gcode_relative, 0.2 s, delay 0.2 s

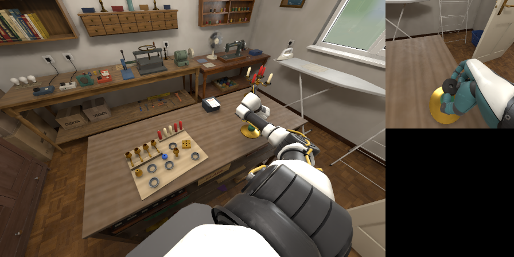R 310 -779 154, 34 -37 -87, -76 -64 -3, 22, tips 17 21 107, 17 72 108, 7 45 66, -10 42 59, -21 40 53. Base. Head -37 46. Camera 55 -56 696, 55 -42 -72, -61 -79 0

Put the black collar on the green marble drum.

G91 G1 X-0.3 Y-0.3 Z-29.6 A0.0 B0.0 C0.0 S18.0
M100 (middle) 0.0 -1.0 1.5
